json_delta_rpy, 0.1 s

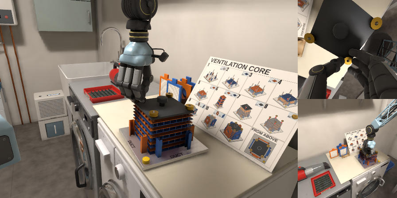R 550 -85 177, 1 0 -100, -99 -10 -1, 20, tips 0 -20 176, 30 13 176, 0 23 179, -30 12 176. Base. Camera 92 -519 402, 71 60 -36, 65 -76 3

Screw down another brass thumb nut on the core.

{"arm": {"grip": 0.03, "thumb": {"thumb_x": 0.0, "thumb_y": -1.0, "thumb_z": 1.0}, "middle": {"middle_x": 0.0, "middle_y": 1.3, "middle_z": 0.8}}}
